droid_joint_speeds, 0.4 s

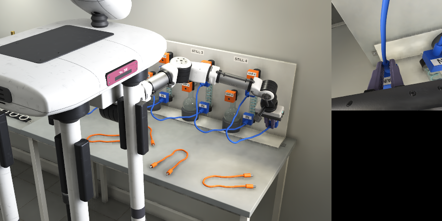R joints 2 95 102 75 -72 -75 -81, 815 -381 127, 43 0 -90, 1 100 0, 14. Torso joints 678. Base. Camera -819 -816 999, 77 46 -44, 51 -86 1

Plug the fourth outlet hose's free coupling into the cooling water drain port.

[0.03, -0.04, -0.03, -0.14, -0.01, 0.02, 0.10, 1.00, 0.000, 0.000, 0.000, 0.000]
